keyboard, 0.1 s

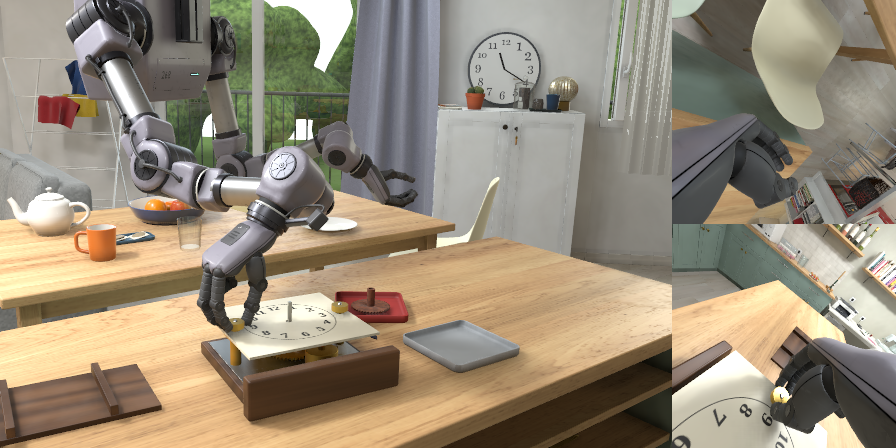R -135 357 898, 0 100 0, -81 0 -58, 17, tips 14 30 124, 22 63 125, 5 62 125, -12 43 55, -28 40 51. L 197 303 1704, 96 -4 27, -4 -100 -1, 17, tips 15 -31 124, 22 -62 125, 5 -63 125, -12 -63 121, -32 -64 109. Base. Camera 1301, 1 23 97, 100 -2 0

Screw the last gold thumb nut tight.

R> q7 index 0 2 0 middle 0 1 1 L> x1
